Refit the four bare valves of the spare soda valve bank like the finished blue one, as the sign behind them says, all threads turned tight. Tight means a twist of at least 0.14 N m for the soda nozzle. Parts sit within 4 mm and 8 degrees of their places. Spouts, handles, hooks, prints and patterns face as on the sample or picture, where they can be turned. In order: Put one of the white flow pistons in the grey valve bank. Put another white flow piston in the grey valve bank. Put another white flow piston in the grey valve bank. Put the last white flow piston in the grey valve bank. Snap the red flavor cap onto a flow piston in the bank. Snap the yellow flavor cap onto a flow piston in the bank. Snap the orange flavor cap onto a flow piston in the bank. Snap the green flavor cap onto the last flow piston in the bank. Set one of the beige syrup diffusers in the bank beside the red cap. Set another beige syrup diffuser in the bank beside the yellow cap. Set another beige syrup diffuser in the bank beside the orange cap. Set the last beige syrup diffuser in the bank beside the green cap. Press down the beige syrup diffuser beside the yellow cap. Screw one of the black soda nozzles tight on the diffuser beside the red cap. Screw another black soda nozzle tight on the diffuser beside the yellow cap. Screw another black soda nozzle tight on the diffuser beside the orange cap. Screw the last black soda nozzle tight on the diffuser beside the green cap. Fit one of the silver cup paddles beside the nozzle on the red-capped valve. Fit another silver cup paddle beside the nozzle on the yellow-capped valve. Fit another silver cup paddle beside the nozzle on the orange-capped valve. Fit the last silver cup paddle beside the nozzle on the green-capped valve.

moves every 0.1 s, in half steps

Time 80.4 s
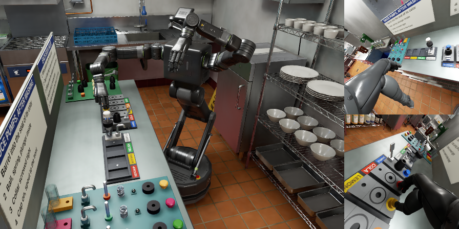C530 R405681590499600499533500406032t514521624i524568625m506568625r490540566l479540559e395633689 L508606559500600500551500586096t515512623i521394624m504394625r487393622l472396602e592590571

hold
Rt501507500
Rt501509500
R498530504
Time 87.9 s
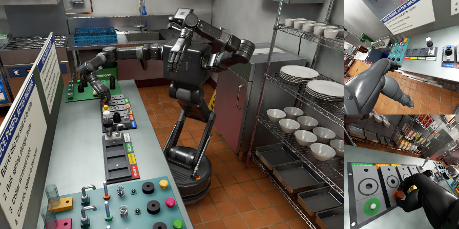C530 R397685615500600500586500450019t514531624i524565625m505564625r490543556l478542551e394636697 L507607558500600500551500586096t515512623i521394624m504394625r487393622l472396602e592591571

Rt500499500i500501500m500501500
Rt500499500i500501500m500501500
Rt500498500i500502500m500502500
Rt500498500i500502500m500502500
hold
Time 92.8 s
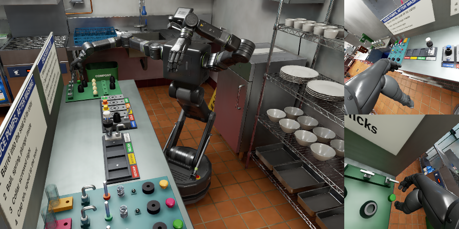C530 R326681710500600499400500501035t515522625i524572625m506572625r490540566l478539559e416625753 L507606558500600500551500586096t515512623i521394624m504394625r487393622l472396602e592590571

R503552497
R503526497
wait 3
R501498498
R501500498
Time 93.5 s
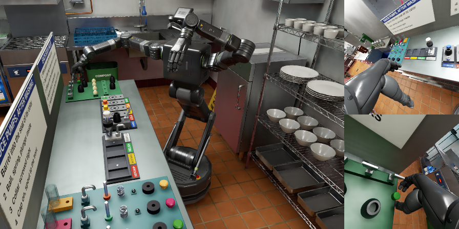C530 R326686710500600500400500501035t515522625i524572625m506572625r490540566l478539559e416625753 L507606558500600500551500586096t515512623i521394624m504394625r487393622l472396602e592590571

R500512500e495506496
R497526501e495512496
R497528501e495510496
R500520500e495500496
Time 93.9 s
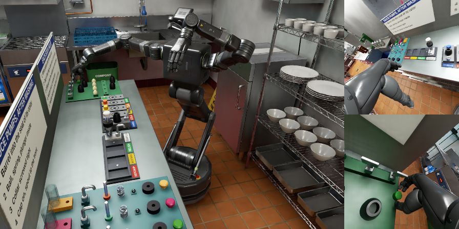C530 R325691710500600499400500500035t515522625i524572625m506572625r490540566l478539559e415626752 L507606559500600500551500586096t515512623i521394624m504394625r487393622l472396602e592590571

R503514499
hold
hold
R502496501t500505500i500497500m500498500
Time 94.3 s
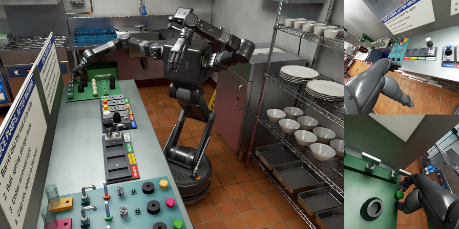C530 R325693710500600499400500501035t515522625i524572625m506572625r490540566l478539559e415626752 L507606558500600500551500586096t515512623i521394624m504394625r487393622l472396602e592590571

Rt500510500i500492500m500492500
Ri500488500m500489500
Ri500493500m500490500
Rt500500499i499501499m500495500
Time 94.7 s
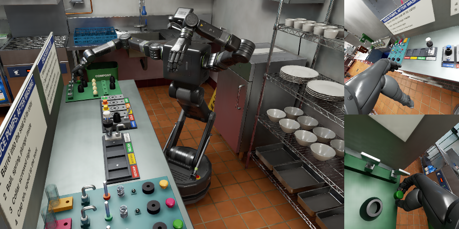C530 R325693710500600499400500501020t514528625i525564626m507562626r490540566l478539559e415626752 L507606558500600500551500586096t515512623i521394624m504394625r487393622l472396602e592590571

Rt501507498i499497499m500500499
Rt502514496i499493498m500498498r500500498l501500499
Rt502515496i499491498m499496498r500500497l501501497
R501496498r500500497
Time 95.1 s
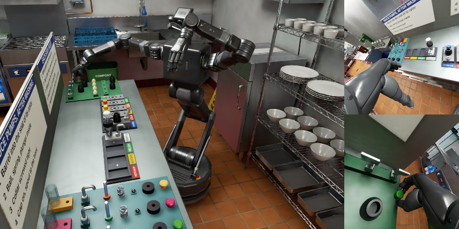C530 R325693711500600500400500501018t515530624i524565626m506563625r490540564l479539558e415626752 L507606558500600500551500586096t515512623i521394624m504394625r487393622l472396602e592590571

R502484496r500500497l501500497
R502468496m500495498r500500497l500500498
R501448498r500500497l500500498
R503430499t501514496i498491498r500500497l500500498
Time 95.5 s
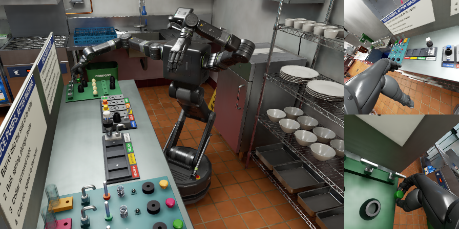C530 R325687710500600500400500501018t515530624i524564626m506562625r490540560l479540555e416625753 L507606558500600500551500586096t515512623i521394624m504394625r487393622l472396602e592590571

R503414497l500501498
R507406490t502515496r500501498l500501498
R529428465501498498500m500495498r500501498l500501498
R556456435503496499500t502516496i499490497m500494498e503506503
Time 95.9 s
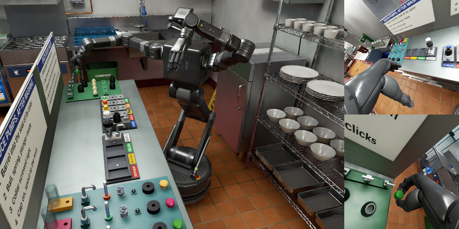C530 R326671709500600499400500501018t514531624i524565626m506562625r490541558l478541552e417624754 L507606559500600500551500586096t515512623i521394624m504394625r487393622l472396602e592590571

R570480418502494501500t502517494i499489496m500493497r499501499l500501499e503506503
R573490417500494500500
R573496417t503517495r500502499
R573500417500496500500i498490497
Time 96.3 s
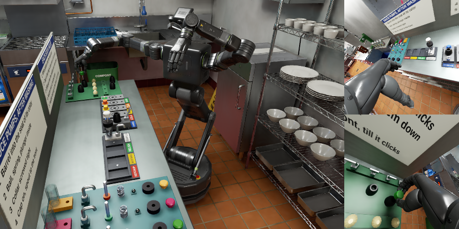C530 R343667691500600500400500497017t513531624i525564625m506562625r490542556l478542551e417625754 L507606558500600500551500586096t515512623i521394624m504394625r487393622l472396602e592590571

R574502415500494500500
R574504415501494498500
R571504416499494497500
R572504414500494500500
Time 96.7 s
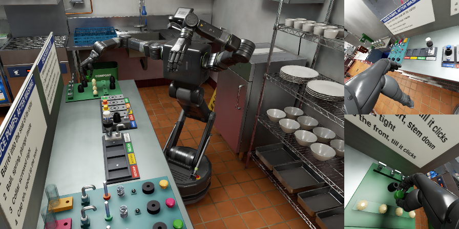C530 R358668673500600500400500493017t514531624i525564625m506562625r490543556l478542551e413625749 L507606558500600500551500586096t515512623i521394624m504394625r487393622l472396602e592590571

R573506417500494500500
R573508417
R573510417501496498500
R573512417500494500500
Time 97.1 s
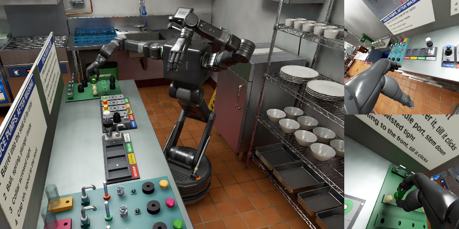C530 R373670656500600500401500490017t514531624i525564625m506562625r490543556l478542551e405628738 L507606558500600500551500586096t515512623i521394624m504394625r487393622l472396602e592590571

R572514419500494500500
R571516420500494500500
R567518425501494498500
R558522436501496498500e478514428
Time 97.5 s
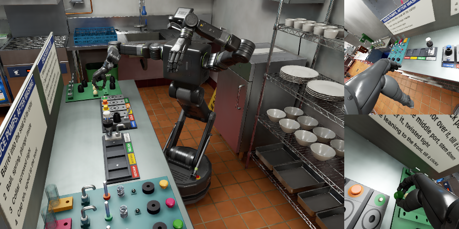C530 R387674640500600500401500485017t514531624i525564625m506562625r490543556l478542551e398632721 L507607558500600500551500586096t515512623i521394624m504394625r487393622l472396602e592590571

R540528457500496500500e487510450
R522528475e494510475
R510520492e498506490
hold
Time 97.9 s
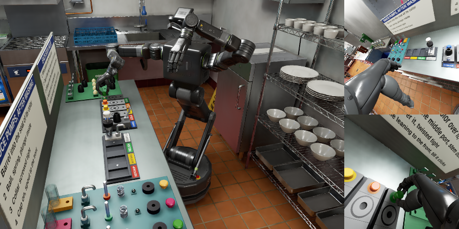C530 R393680633500600500401500483017t514531624i525564625m506562625r490543556l478542551e396634714 L507607558500600500551500586096t515512623i521394624m504394625r487393622l472396602e592590571

Rt504518494i497489497
hold
R502500501
R503502503497500501500
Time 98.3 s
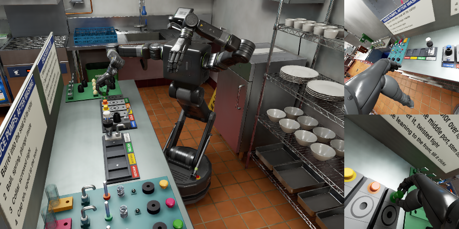C530 R393680633500600500401500483017t515531624i524565626m506562625r490543556l478542551e396634714 L507607558500600500551500586096t515512623i521394624m504394625r487393622l472396602e592590571

R504506506493500501500
R504512506
R503514503t502517495
R502516501
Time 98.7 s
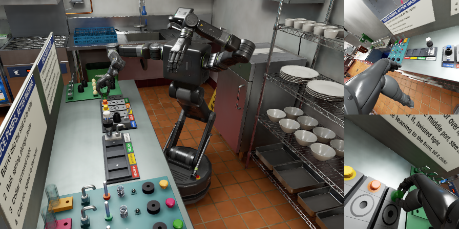C530 R393682634500600497401499483017t515531624i524565626m506562625r490543556l478542551e397634716 L507607558500600500551500586096t515512623i521394624m504394625r487393622l472396602e592590571

R500514500
R501508498
hold
hold
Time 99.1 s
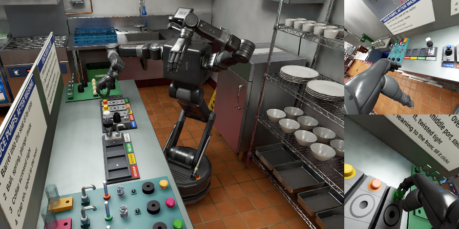C530 R393685634500600497401499483017t515531624i524565626m506562625r490543556l478542551e397635716 L507607558500600500551500586096t515512623i521394624m504394625r487393622l472396602e592590571

hold
Rt501509498i499494499m500497499
Rt500499500i500499500m500499500
Ri500501500m500501500
Rt500499500i500502500m500502500
Rt500498500i500502500m500502500
Rt500497500i500502500m500503500
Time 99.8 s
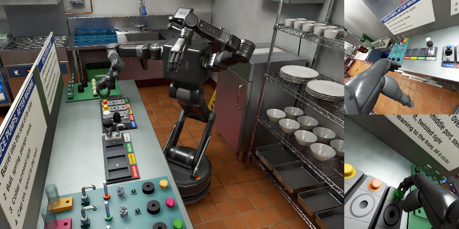C530 R393685634500600497401499483023t515528625i524568626m506564625r490543556l478542551e397635716 L507607558500600500551500586096t515512623i521394624m504394625r487393622l472396602e592590571

Rt500497500i500503500m500504500
R502498501m500503500r500500501l500500501
Ri500500499r500500503l500498504
Rm500501500r500499503l500499503
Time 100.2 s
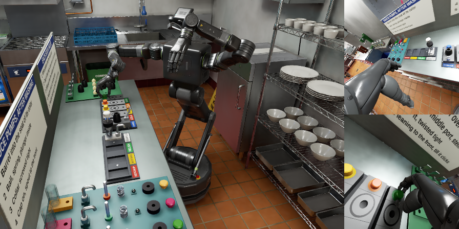C530 R393685634500600497401499483028t515526625i524569626m506568625r490543558l478540553e397635716 L507607558500600500551500586096t515512623i521394624m504394625r487393622l472396602e592590571

R502488501r500498506l501498505
R502470501r500499504l500500503
R488464497502500501500r499500504l500500503
R465478495504500500500r500500502l500500502
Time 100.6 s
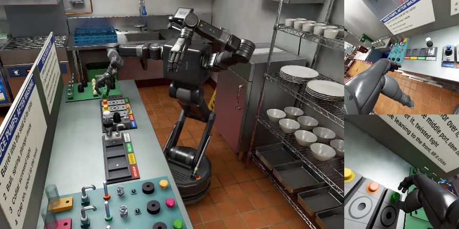C530 R391680634499600498401499484028t515526625i524569625m506568625r490541563l478540557e397634716 L507607558500600500551500586096t515512623i521394624m504394625r487393622l472396602e592590571

R460500495507500499500r500500502
R477522498
R495530498r500499501l501500501
R501538503r500499501
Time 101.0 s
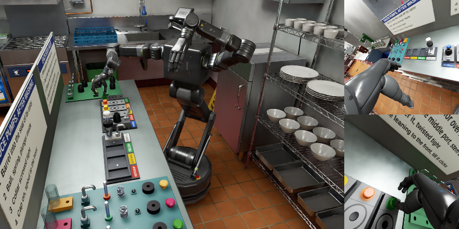C530 R387681633500600499401500483029t513524624i524569625m506568625r490541565l479540559e396634716 L508606559500600500551500586096t515512623i521394624m504394625r487393622l472396602e592590571

R501540503t502502500r500499501
Rt503501500
hold
Rt504500501
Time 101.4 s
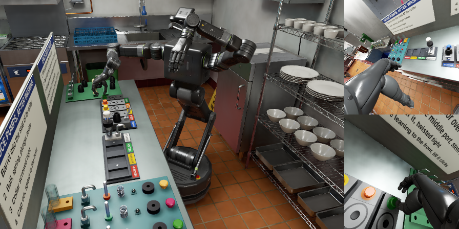C530 R387681633501600499401501483028t513525623i524569625m506568625r490540566l479540559e397634716 L508607558500600500551500586096t515512623i521394624m504394625r487393622l472396602e592590571

Rt504501502
R497524503t505501502
R497502503
R496484505501496503500t505501502
